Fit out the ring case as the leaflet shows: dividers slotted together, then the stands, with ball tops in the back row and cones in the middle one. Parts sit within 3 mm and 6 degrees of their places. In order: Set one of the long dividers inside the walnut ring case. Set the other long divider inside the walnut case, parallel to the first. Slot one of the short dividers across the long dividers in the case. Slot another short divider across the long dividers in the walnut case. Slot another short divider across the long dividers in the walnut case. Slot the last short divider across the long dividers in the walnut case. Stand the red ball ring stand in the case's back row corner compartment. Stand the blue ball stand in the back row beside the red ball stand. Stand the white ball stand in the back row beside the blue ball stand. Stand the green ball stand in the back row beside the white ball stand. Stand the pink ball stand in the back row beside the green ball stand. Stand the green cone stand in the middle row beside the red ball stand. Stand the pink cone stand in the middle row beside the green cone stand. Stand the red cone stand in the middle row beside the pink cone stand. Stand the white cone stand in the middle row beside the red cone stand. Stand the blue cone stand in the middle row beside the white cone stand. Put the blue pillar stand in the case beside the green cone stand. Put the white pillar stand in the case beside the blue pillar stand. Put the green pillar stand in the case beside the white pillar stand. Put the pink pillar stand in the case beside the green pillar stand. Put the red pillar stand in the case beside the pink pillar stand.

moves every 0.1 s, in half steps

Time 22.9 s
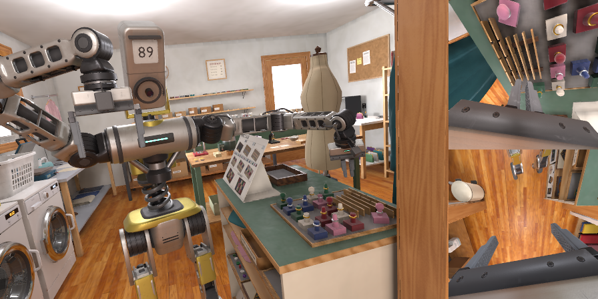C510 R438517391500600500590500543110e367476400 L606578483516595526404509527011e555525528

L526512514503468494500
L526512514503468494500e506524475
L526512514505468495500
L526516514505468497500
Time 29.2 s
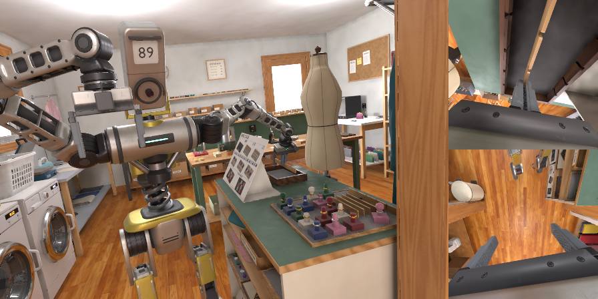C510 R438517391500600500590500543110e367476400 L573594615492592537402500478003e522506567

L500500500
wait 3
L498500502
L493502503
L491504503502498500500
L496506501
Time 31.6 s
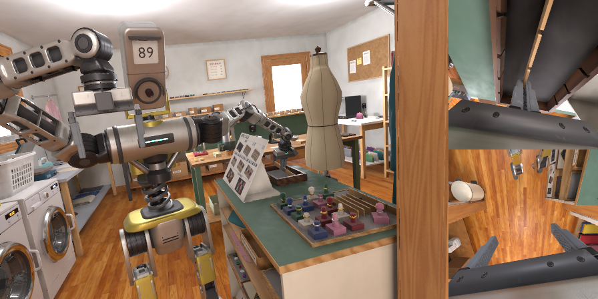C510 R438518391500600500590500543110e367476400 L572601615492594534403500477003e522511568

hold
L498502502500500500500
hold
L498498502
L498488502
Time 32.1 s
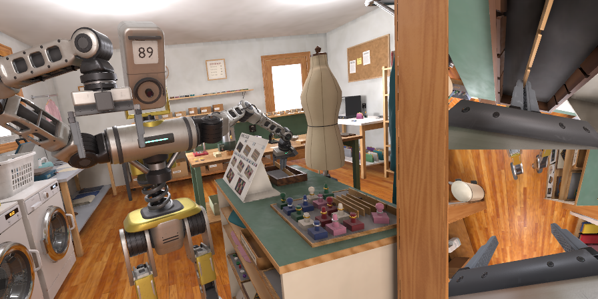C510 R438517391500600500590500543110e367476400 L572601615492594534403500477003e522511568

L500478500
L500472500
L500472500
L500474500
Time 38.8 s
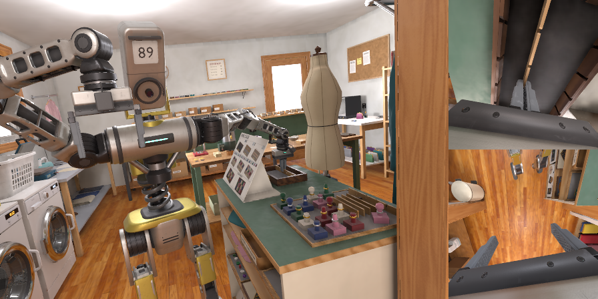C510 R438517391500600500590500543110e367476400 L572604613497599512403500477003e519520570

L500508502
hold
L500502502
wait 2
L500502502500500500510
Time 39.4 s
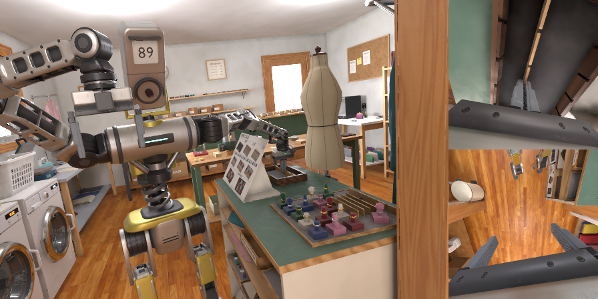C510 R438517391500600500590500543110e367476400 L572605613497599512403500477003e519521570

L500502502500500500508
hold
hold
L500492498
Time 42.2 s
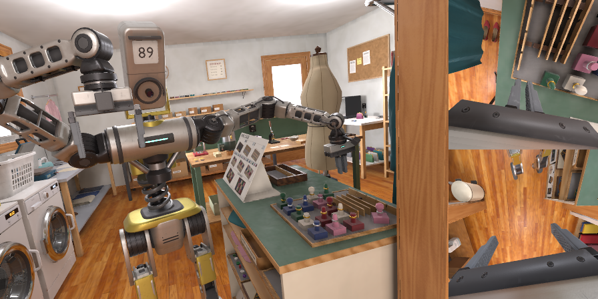C510 R438518391500600500590500543110e367476400 L615585513511599504403511481011e547511542

L541500405499500496500
L541504407499500496500
L539510411
L532518426498502498500
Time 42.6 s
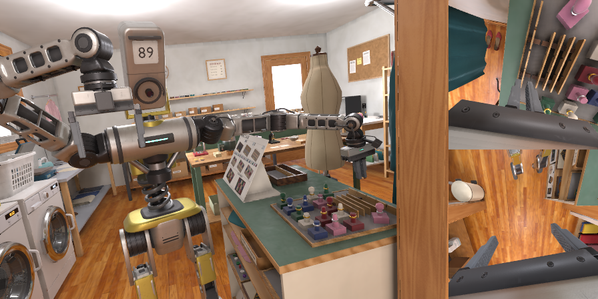C510 R438517391500600500590500543110e367476400 L624586492513599503403513481011e555527528

L519526456
L509526483
L503516496
hold
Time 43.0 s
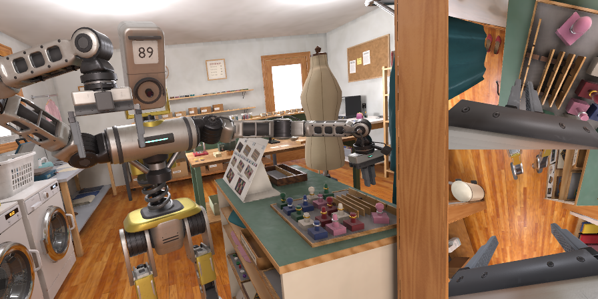C510 R438517391500600500590500543110e367476400 L626591486513599502403514482011e556532521

L500500500
hold
hold
L500518502
L499538504
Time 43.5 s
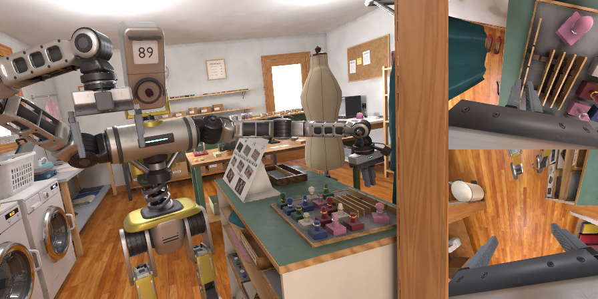C510 R437517391500600500590500543110e367476400 L626592486514599502403514482011e556532521

L500558502500498500500
L500566500
L500552500
L500530500
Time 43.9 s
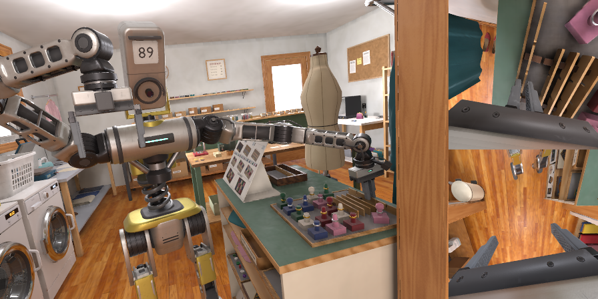C510 R438517391500600500590500543110e367476400 L626605486514599503403514481011e556537518

L500512500
L500504500
hold
hold
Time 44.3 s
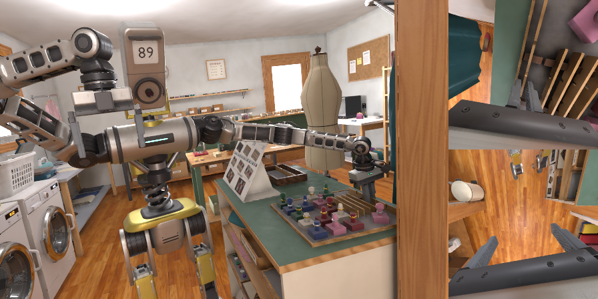C510 R438517391500600500590500543110e367476400 L626607487514599503403514481011e556537518

L500498500500500500489
hold
hold
hold
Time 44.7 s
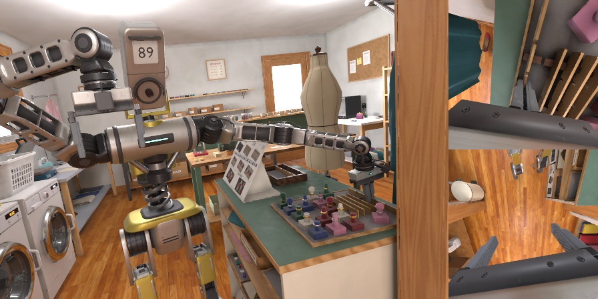C510 R437517391500600500590500543110e367476400 L626607487514599503403514481003e556537518

L502496500
L502478500
L502454500
L497426506
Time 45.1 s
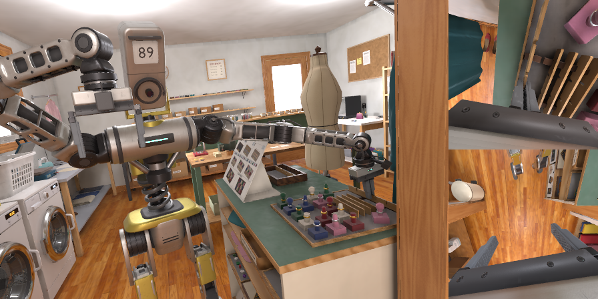C510 R438517391500600500590500543110e367476400 L627601487514599503403514481003e556535519

L489412517
L477424543498490502500
L464448563498478502500
L464474563496470501500
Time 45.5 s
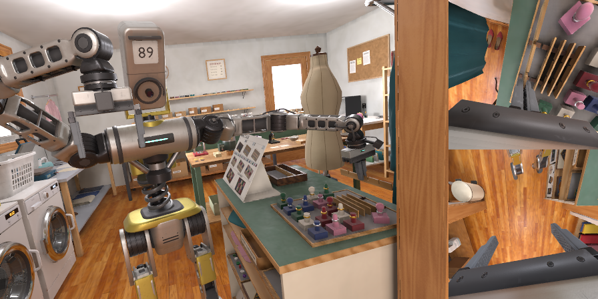C510 R438517391500600500590500543110e367476400 L622585495514599503405514473003e554523532

L469492554495466503500
L472500546495466503500
L477500543496466501500e481470529
L477500541496464501500e482474525
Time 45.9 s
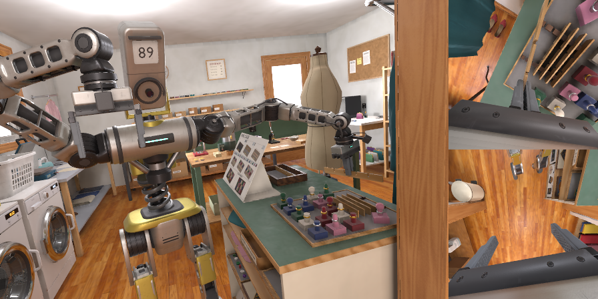C510 R438517391500600500590500543110e367476400 L616584506512599503415512448003e549512540

L478502537496464501500
L480502539496464501500
L480500537496466501500
L478500537496466501500
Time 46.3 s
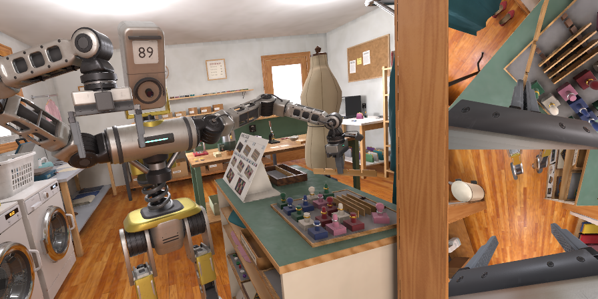C510 R438517391500600500590500543110e367476400 L611585515511599503432509427003e545506545

L478500539498464502500
L478500539498464502500
L478500537496466501500
L480500537496466501500
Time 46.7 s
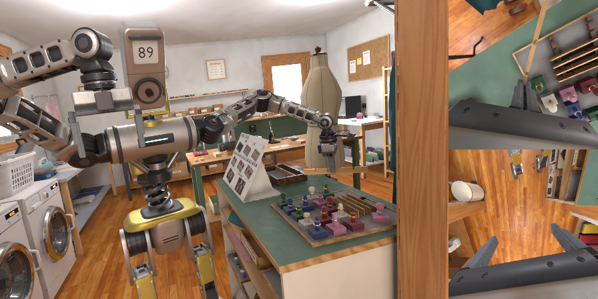C510 R438517391500600500590500543110e367476400 L606585523509600503455506411003e541500548

L480500537498466502500
L478500539498466502500
L478500539496464501500
L478500537496464501500
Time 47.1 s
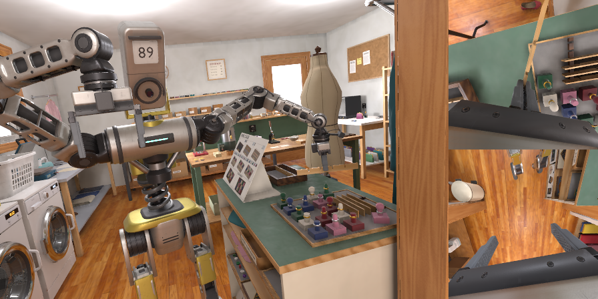C510 R438517391500600500590500543110e367476400 L601585532507600502481503402003e537496551

L480502537497466504500
L480502537497466504500
L478500537498464502500e479492515
L478500539498464502500e479492515
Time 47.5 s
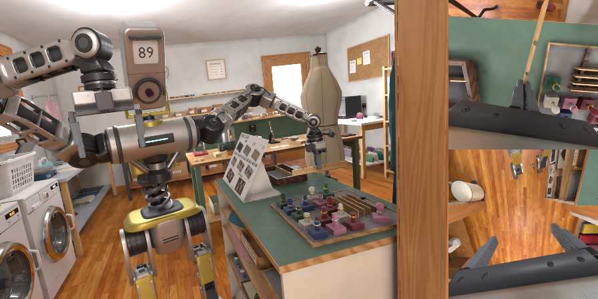C510 R438517391500600500590500543110e367476400 L597585540505600502508501400003e533494553

L478500539498466502500
L480500537496466501500
L480500533498468502500
L488500522500480500500
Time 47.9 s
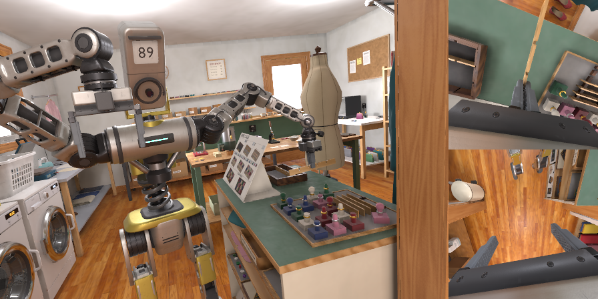C510 R438517391500600500590500543110e367476400 L592585548504600500534499406003e529492555

L497500508500494500500
L500500500
L500500500500500500500
L498500502500498500500
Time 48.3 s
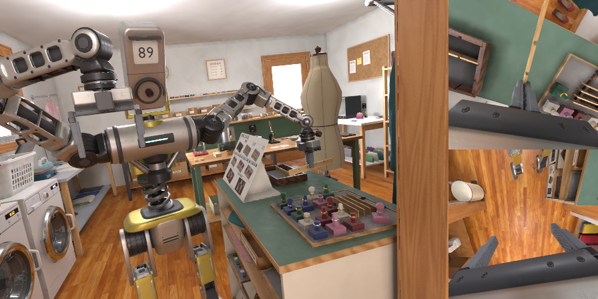C510 R438517391500600500590500543110e367476400 L592585549504600500537499407003e529491556

L491500517498484500500
L483500532498470502500
L478500537498466502500
L478502537498466502500
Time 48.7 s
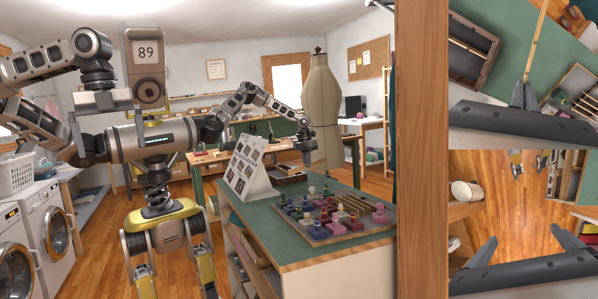C510 R438517391500600500590500543110e367476400 L588585555503600500553498415003e527490557

L480500537498464502500
L480500539498464502500
L478500539498466502500
L478500539498466502500
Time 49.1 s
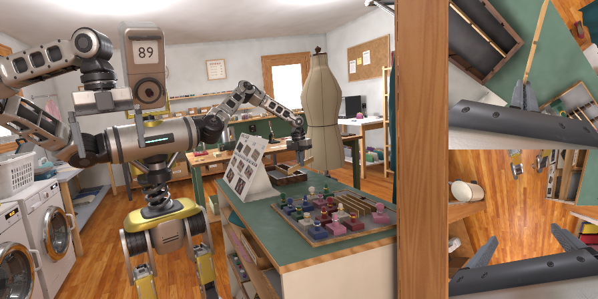C510 R438517391500600500590500543110e367476400 L584585564502600498574497433003e524489558

L480500537498464502500
L480500537498464502500e486502510
L480502537498466502500e486502510
L478502539500466502500e489502508
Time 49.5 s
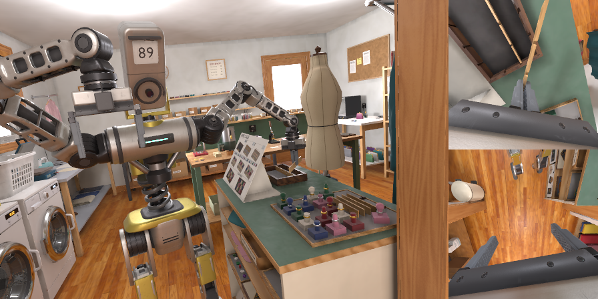C510 R438517391500600500590500543110e367476400 L579586572502600497590497456003e521489560

L478500539500464502500e491500507
L478500537498464502500
L480500537498466502500
L480500537500466502500
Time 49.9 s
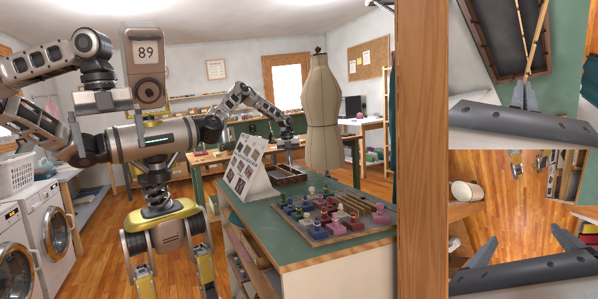C510 R438517391500600500590500543110e367476400 L574586581501600496598498482003e519489562

L480500539500464502500
L477500543498464502500
L472502550498466502500
L466506561500466502500
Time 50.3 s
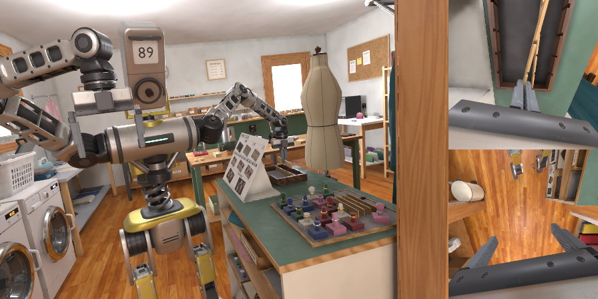C510 R438517391500600500590500543110e367476400 L569586591501600495600499509003e517490563

L460520571500474502500
L460534571500486500500
L474540547500494500500
L491536519502498500500
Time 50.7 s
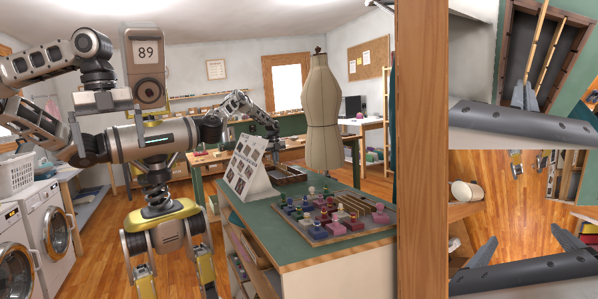C510 R437517391500600500590500543110e367476400 L562592604501600495597500523003e514498568

L500522502
L500510500
hold
hold
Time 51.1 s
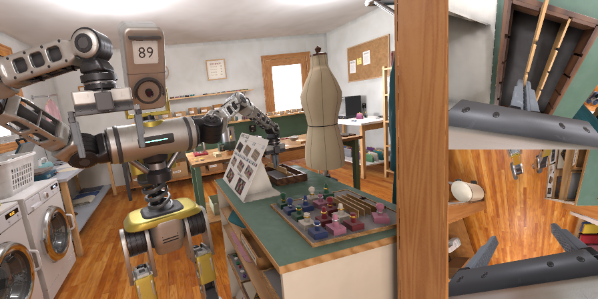C510 R438517391500600500590500543110e367476400 L561596605501600496597500523003e515500569

hold
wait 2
L500502500
L500506498
L500508498498500500500
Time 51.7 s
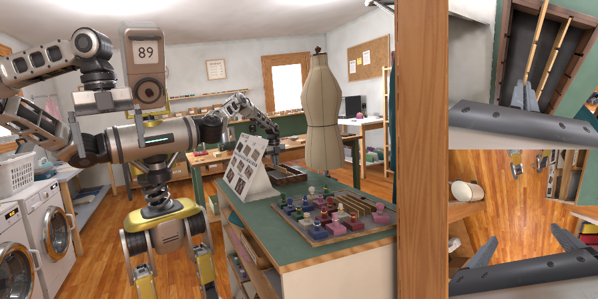C510 R438517391500600500590500543110e367476400 L561596604501600495597500523003e515500569

L500510500
L500510502
L500510502
L500510502
